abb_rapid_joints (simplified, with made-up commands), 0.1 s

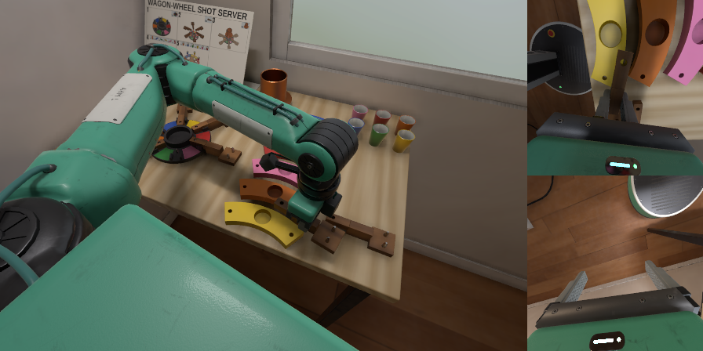R joints 30 117 -29 131 -70 78 -154, 337 -470 968, 0 0 -100, 0 100 0, 110. L joints 86 35 -89 133 86 -90 4, 379 93 863, 0 -1 -100, 100 -7 0, 19. Torso joints 531. Base. Head 32 50. Camera 119 39 1317, 54 33 -77, 52 -85 0
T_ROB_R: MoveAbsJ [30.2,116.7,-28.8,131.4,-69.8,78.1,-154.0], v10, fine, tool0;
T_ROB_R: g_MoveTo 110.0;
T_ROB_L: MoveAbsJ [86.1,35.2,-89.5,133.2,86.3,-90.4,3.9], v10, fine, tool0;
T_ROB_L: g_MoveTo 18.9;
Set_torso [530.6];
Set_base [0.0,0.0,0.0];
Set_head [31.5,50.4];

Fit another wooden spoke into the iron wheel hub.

T_ROB_R: MoveAbsJ [30.2,116.7,-28.9,131.4,-69.9,78.1,-154.1], v10, fine, tool0;
T_ROB_L: MoveAbsJ [86.1,45.6,-89.4,137.1,86.3,-90.7,-9.7], v500, fine, tool0;
T_ROB_L: g_MoveTo 0.0;
Set_base [0.0,-0.1,0.0];
